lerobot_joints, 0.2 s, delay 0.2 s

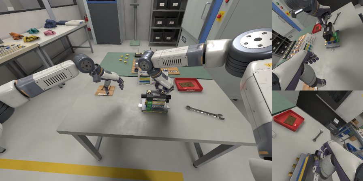R joints 110 19 -120 85 100 -106 162, 550 -179 124, 1 -1 -100, -25 -97 1, 7, tips 16 31 106, 18 62 108, 6 45 63, -10 43 56, -22 41 51. L joints 82 43 -78 97 91 -60 -9, 577 102 129, 0 0 -100, -49 87 0, 71, tips 15 -4 125, 21 -89 126, 4 -89 126, -12 -90 122, -28 -92 108. Torso joints 556. Base. Head -2 43. Camera 133 -4 533, 73 -3 -68, -4 -100 0
{"right_j1.pos": 110.2, "right_j2.pos": 18.9, "right_j3.pos": -119.7, "right_j4.pos": 85.2, "right_j5.pos": 100.4, "right_j6.pos": -105.6, "right_j7.pos": 162.4, "right_grip.pos": 8, "right_thumb_x.pos": 16.4, "right_thumb_y.pos": 30.9, "right_thumb_z.pos": 106.3, "right_index_x.pos": 17.9, "right_index_y.pos": 62.0, "right_index_z.pos": 108.0, "right_middle_x.pos": 6.4, "right_middle_y.pos": 44.7, "right_middle_z.pos": 62.7, "right_ring_x.pos": -10.4, "right_ring_y.pos": 43.0, "right_ring_z.pos": 56.0, "right_little_x.pos": -21.7, "right_little_y.pos": 41.3, "right_little_z.pos": 51.2, "left_j1.pos": 82.3, "left_j2.pos": 43.0, "left_j3.pos": -78.1, "left_j4.pos": 96.7, "left_j5.pos": 90.7, "left_j6.pos": -60.3, "left_j7.pos": -9.1, "left_grip.pos": 74, "left_thumb_x.pos": 14.6, "left_thumb_y.pos": -3.6, "left_thumb_z.pos": 124.7, "left_index_x.pos": 21.1, "left_index_y.pos": -89.3, "left_index_z.pos": 125.6, "left_middle_x.pos": 4.1, "left_middle_y.pos": -89.5, "left_middle_z.pos": 125.7, "left_ring_x.pos": -12.3, "left_ring_y.pos": -89.9, "left_ring_z.pos": 121.8, "left_little_x.pos": -27.9, "left_little_y.pos": -92.2, "left_little_z.pos": 108.2, "t1.pos": 555.7, "forward.pos": 0.0, "left.pos": 0.0, "turn_left.pos": 0.0, "pan.pos": -2.5, "tilt.pos": 42.9}

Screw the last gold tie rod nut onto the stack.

{"right_j1.pos": 113.5, "right_j2.pos": 23.5, "right_j3.pos": -121.0, "right_j4.pos": 98.6, "right_j5.pos": 86.8, "right_j6.pos": -97.0, "right_j7.pos": 143.1, "right_grip.pos": 15, "right_thumb_x.pos": 16.4, "right_thumb_y.pos": 25.4, "right_thumb_z.pos": 107.2, "right_index_x.pos": 17.0, "right_index_y.pos": 67.6, "right_index_z.pos": 108.2, "right_middle_x.pos": 6.3, "right_middle_y.pos": 42.3, "right_middle_z.pos": 72.2, "right_ring_x.pos": -10.2, "right_ring_y.pos": 41.7, "right_ring_z.pos": 62.2, "right_little_x.pos": -21.0, "right_little_y.pos": 39.3, "right_little_z.pos": 57.2, "left_j1.pos": 82.2, "left_j2.pos": 43.0, "left_j3.pos": -78.2, "left_j4.pos": 96.6, "left_j5.pos": 90.6, "left_j6.pos": -60.2, "left_j7.pos": -9.1, "left_grip.pos": 74, "left_thumb_x.pos": 14.7, "left_thumb_y.pos": -3.4, "left_thumb_z.pos": 124.6, "left_index_x.pos": 21.0, "left_index_y.pos": -89.5, "left_index_z.pos": 125.6, "left_middle_x.pos": 4.2, "left_middle_y.pos": -89.7, "left_middle_z.pos": 125.8, "left_ring_x.pos": -12.1, "left_ring_y.pos": -90.0, "left_ring_z.pos": 121.8, "left_little_x.pos": -28.0, "left_little_y.pos": -92.3, "left_little_z.pos": 108.2, "t1.pos": 556.9, "forward.pos": 0.0, "left.pos": 0.1, "turn_left.pos": 0.0, "pan.pos": -2.5, "tilt.pos": 42.9}
